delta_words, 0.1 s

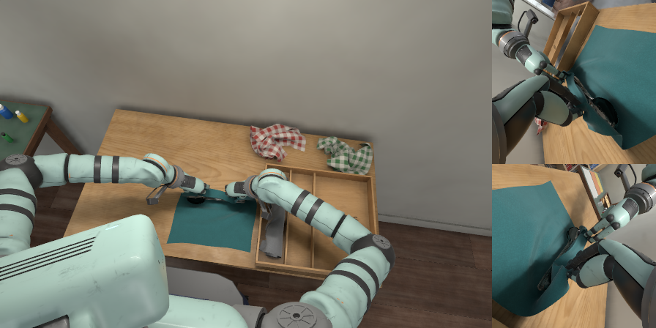R 2 929 384, 3 96 26, -99 -1 14, 0, tips 12 42 101, 19 43 104, 4 43 104. L -118 922 392, 4 96 26, -99 0 14, 0, tips 11 -37 102, 17 -46 105, 3 -45 104. Base. Camera 985, 3 88 47, 100 -3 0

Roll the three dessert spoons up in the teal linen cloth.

R left 1 down 7 near 13 tipaway 2t504519489i496485492m500493496 L left 3 down 7 near 13 tipaway 2t505478488i500516492m501506497
